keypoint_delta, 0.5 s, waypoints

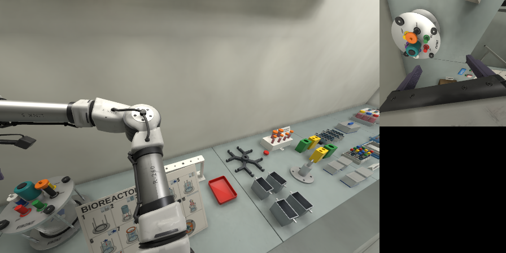R -512 324 179, -17 97 -19, 73 0 -69, 110. Base. Camera 700, 0 56 83, 100 0 0

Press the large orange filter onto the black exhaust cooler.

done
